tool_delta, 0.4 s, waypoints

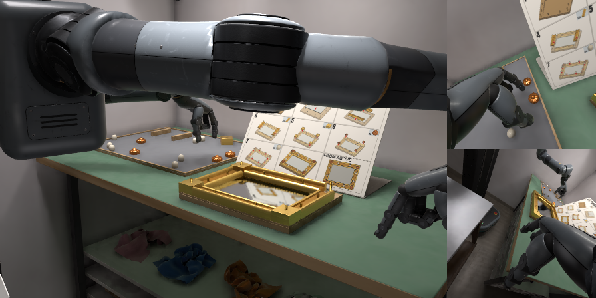R 293 289 590, -2 100 0, -62 -1 78, 71, tips 17 -13 122, 29 105 124, 6 43 75, -13 40 67. L -55 297 1335, 15 98 -14, -53 -4 -85, 36, tips 17 -10 124, 27 -82 125, 6 -43 74, -13 -40 66. Base. Camera 393, 0 25 97, 100 -1 0

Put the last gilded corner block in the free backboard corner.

R500500500500500500499t500500500i500500500m500500500r500500500 L444368486512511448501t500500500i499499500m500500500r500500500 B500500500
